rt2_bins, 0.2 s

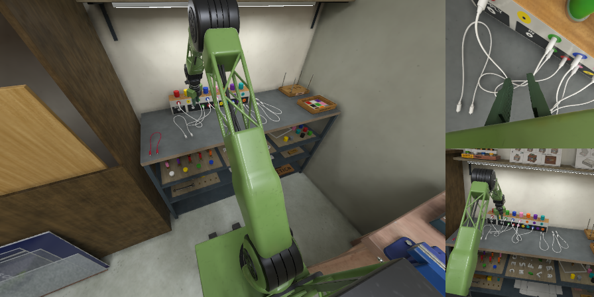R 1004 36 126, 27 1 -96, 64 -75 18, 28. Base. Camera 17 168 648, 67 -23 -71, -32 -95 0

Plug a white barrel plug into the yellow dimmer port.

0 112 137 122 120 145 186 187 128 128 128
